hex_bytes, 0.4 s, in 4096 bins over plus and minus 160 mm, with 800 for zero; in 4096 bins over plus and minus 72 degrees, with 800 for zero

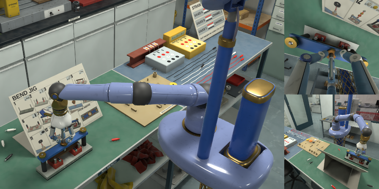R -287 1085 1174, 0 100 0, 78 -1 63, 21, tips 0 -19 146, 15 9 146, -17 10 146. Base. Camera 1218, 3 58 82, 100 -5 0

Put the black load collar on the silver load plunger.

8008008008008008009F280078980086F8427FE7A68337FF800800800
